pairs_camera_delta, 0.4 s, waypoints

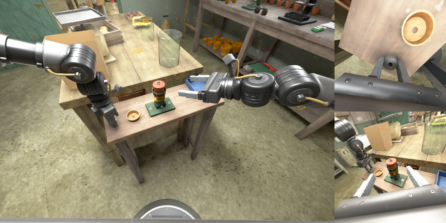R 75 -94 484, -82 -16 55, 51 -65 56, 87. L -244 46 597, 0 66 75, 69 54 -48, 35. Camera 496, 0 -65 -76

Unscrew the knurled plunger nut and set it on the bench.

R: position x=+0 y=+0 z=-1 | L: rotation rx=+0.1 ry=-0.1 rz=+0.0 grip=+20
